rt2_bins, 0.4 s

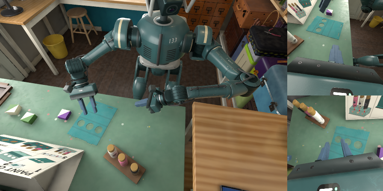R 500 -270 123, 54 31 -79, 30 -94 -16, 36. L 421 -62 119, 1 -83 -56, -99 5 -9, 0. Base. Camera 807 27 725, -59 -9 -81, -17 99 1

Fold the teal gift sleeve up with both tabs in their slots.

0 127 104 108 105 153 91 171 139 64 111 135 137 112 254 128 128 128
